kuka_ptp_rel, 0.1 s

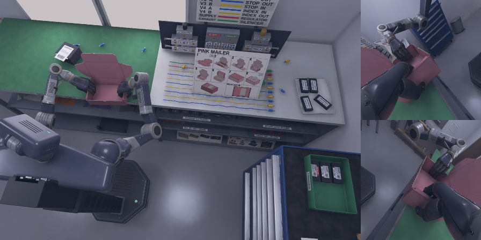R joints 30 55 -45 70 79 -97 -68, 523 -129 879, 0 9 -100, -4 100 9, 11, tips 16 37 122, 21 63 124, 4 64 124, -13 64 121, -28 65 109. L joints 18 51 -24 61 72 -106 -79, 525 106 872, -3 -23 -97, 17 96 -23, 1, tips 19 -48 118, 19 -65 124, 4 -62 124, -12 -60 120, -27 -62 108. Torso joints 520. Base. Camera -122 -560 2140, 38 5 -92, 11 -99 -1

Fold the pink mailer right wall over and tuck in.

R: PTP_REL {A1 -0.03, A2 0.01, A3 -0.02, A4 0.03, A5 -0.02, A6 0.02, A7 0.05}
R: GRIP(0.0)
R: SET_middle({middle_x -0.1, middle_y -1.1, middle_z -0.6})
R: SET_little({little_x 0.0, little_y -1.2, little_z 0.0})
L: GRIP(0.0)
